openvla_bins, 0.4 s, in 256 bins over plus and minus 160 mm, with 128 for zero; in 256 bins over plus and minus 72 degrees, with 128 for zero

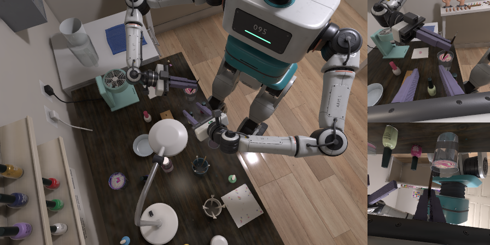R 43 -164 994, 95 8 30, -5 -91 41, 6. L 35 -54 957, -45 -46 76, 84 -51 19, 54. Base. Camera 994, -4 -40 -91

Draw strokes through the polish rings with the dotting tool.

125 127 136 128 128 128 1 128 128 128 128 128 128 108 128 128 128
